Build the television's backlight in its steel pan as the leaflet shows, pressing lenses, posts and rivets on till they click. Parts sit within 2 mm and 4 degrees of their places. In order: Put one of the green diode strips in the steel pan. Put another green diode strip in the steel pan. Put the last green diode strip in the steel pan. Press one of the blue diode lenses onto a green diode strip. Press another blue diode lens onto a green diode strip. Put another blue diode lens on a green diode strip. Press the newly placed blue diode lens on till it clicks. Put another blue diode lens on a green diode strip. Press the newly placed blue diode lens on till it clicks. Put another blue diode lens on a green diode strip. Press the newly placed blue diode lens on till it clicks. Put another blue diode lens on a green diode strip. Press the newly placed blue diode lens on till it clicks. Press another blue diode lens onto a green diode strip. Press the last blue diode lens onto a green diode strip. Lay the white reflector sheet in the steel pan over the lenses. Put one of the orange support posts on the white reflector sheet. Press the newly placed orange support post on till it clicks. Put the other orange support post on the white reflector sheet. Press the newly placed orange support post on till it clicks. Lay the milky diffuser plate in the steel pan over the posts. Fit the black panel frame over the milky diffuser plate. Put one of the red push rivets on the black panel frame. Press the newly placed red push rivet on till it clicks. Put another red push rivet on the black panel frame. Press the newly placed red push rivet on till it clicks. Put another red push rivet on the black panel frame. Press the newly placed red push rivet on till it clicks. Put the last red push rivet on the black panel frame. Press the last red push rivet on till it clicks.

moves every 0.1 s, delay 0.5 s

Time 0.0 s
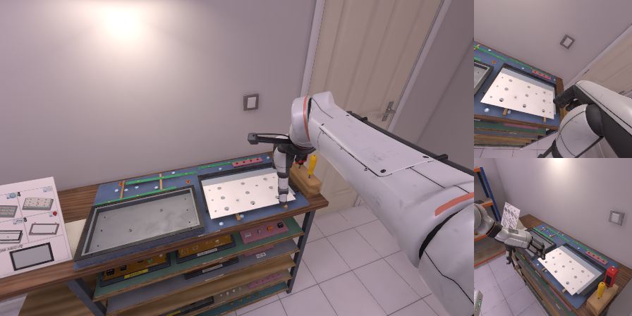C533 R532604374500600499507501600136t521485675i530648677m506649678r482650673l460647646e541539237 E504534

hold
B503502503
B511507512
R500500501 B523513524
R499501502 B533520535
B541526544
B548531551
B551533556
B552534557
B551533557
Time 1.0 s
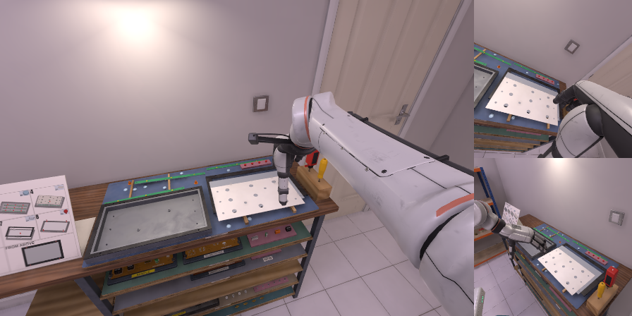C533 R533604374500600500507500600136t521484675i530648677m506649678r482650673l460647646e542539236 E504534

B549531553
B543527547
B534522538
B525516529
B515509516
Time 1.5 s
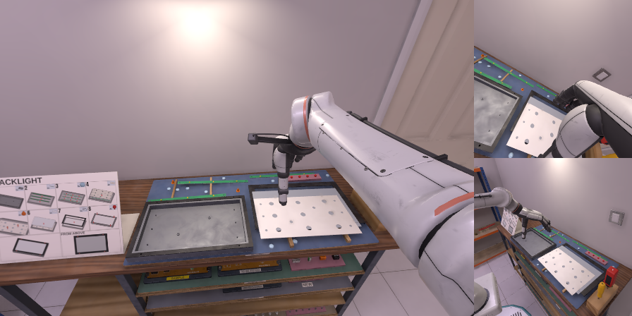C533 R532604374500600499507501600136t521484675i530648677m506649678r482650673l460647646e542538234 E504534

hold
hold
hold
hold
hold
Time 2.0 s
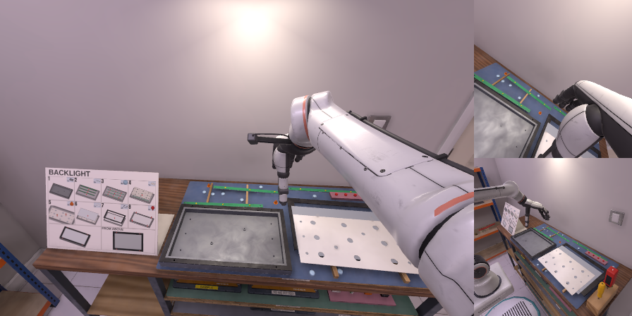C534 R533604374501600499507501600136t521484675i530648677m506649678r482650673l460647646e542538237 E504534

hold
hold
hold
R501504500e500505500
R501511500e500511500
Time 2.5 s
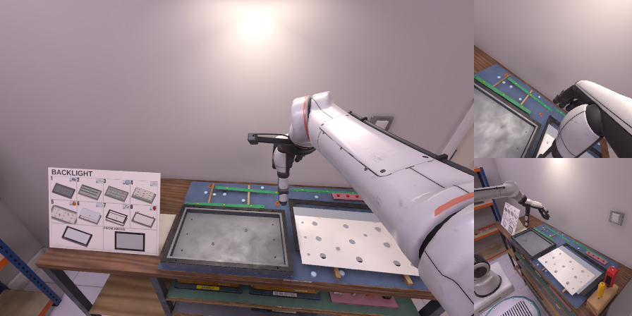C533 R533604374500600499507501600136t521484675i530648677m506649678r482650673l460647646e541538238 E504534

R500517499e500517500
R500521499e500520500
R500526499e500521500
R501524500e500520500
R501521500e500520500
R501519500e500520500
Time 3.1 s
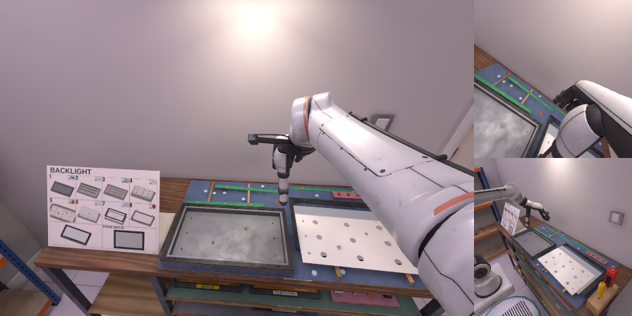C533 R533605374500600499507501600136t521484675i530648677m506649678r482650673l460647646e541538238 E504534

R500518499e500520500
R500518499e500520500
R500519500e500520500
R501520500e500520500
R501519500e500520500
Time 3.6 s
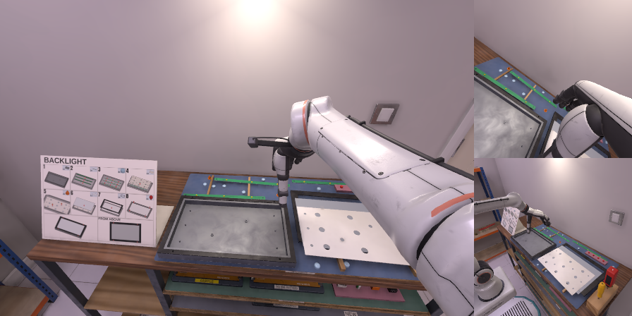C533 R533606374500600499507501600136t521484675i530648677m506649678r482650673l460647646e541537238 E504534

R501518499e500520500
R500518499e500520500
R500519500e500520500
R500519500e500520500
R501517499e500520500
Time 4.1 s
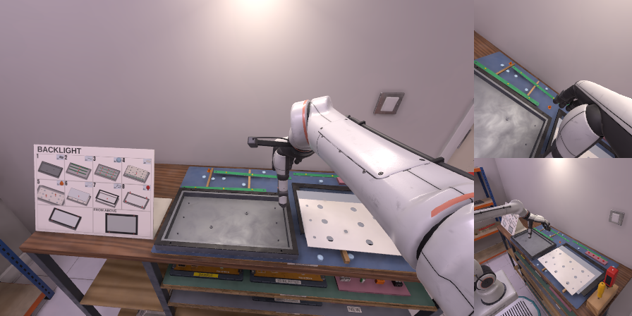C533 R533606374500600499507501600136t521484675i530648677m506649678r482650673l460647646e541537238 E504534

R501512499e500519500
hold
hold
hold
hold
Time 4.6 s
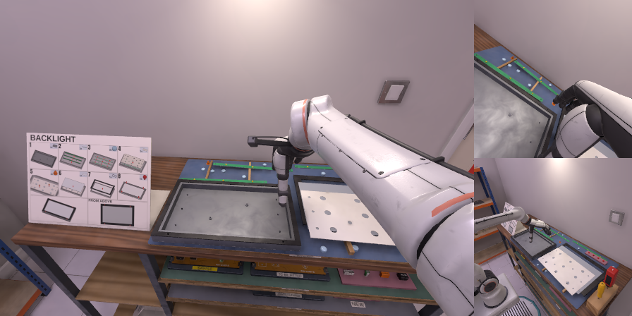C533 R532606374500600499507501600136t521484675i530648677m506649678r482650673l460647646e541537238 E504534

hold
hold
E487510
E464528
E443545
E439548
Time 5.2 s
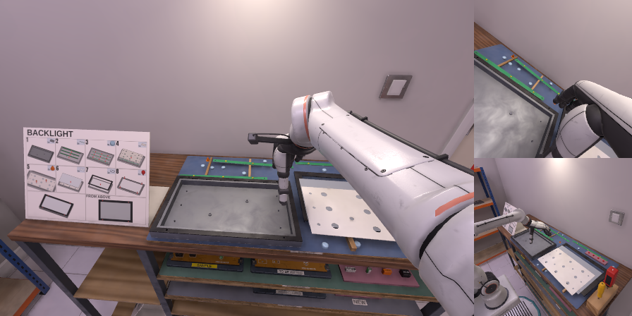C533 R533604374500600499507501600136t521484675i530648677m506649678r482650673l460647646e541539237 E504534

E456535
hold
hold
hold
hold
hold
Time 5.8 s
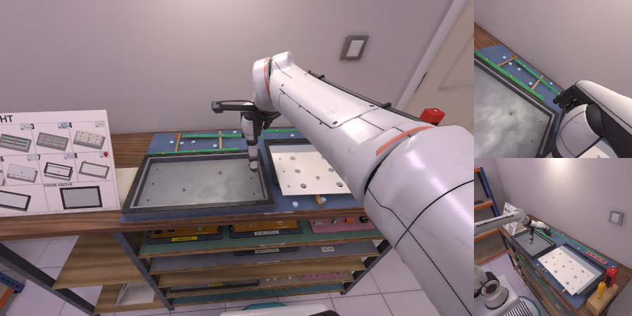C542 R504601379501600499488501599136t521484675i530648677m506649678r482650673l460647646e538535246 E493542

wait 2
Ri499500500m500491500r500498500
Ri496500500m500463493r500472500l501489505
Ri493500499m501429466r501427480l505450508
Ri493500499m503427436r503414438l510415480
Rm503456444r503444427l509425439
Rr503481451l507463438
